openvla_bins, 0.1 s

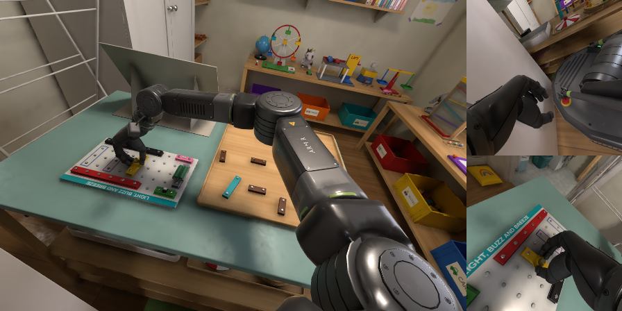R -306 16 604, -3 78 63, -100 -5 2, 21, tips 16 26 124, 24 63 125, 6 61 124, -10 43 56, -22 42 51. L -247 790 289, -5 63 77, 19 77 -61, 31, tips 15 -23 124, 21 -70 126, 4 -70 125, -12 -71 122, -28 -73 109. Base. Head -45 34. Camera 1246, 14 -74 -66

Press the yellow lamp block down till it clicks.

128 129 129 128 128 128 17 128 128 128 128 128 128 128 128 128 128 128 128 128 128 128 128 128 128 128 128 128 82 128 128 128 128 128 128 128 128 128 128 128 128 128 128 128 128 128 128 128 128
